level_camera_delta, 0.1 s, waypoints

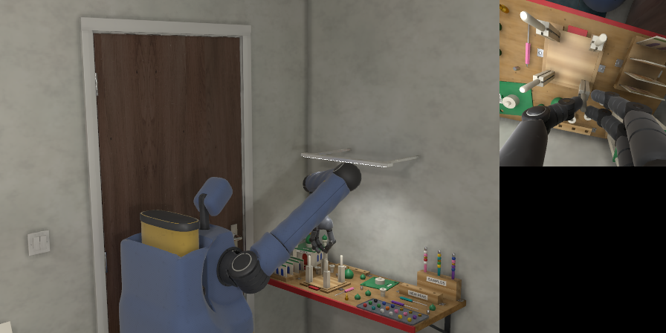R 354 892 2983, 7 99 8, -80 1 60, 8, tips 0 -11 176, 15 23 178, -15 14 176. Base. Camera 1049, 0 16 99, 100 1 0

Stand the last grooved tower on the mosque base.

R500502500501501500492t500504498i500499500m500495498 B500500500
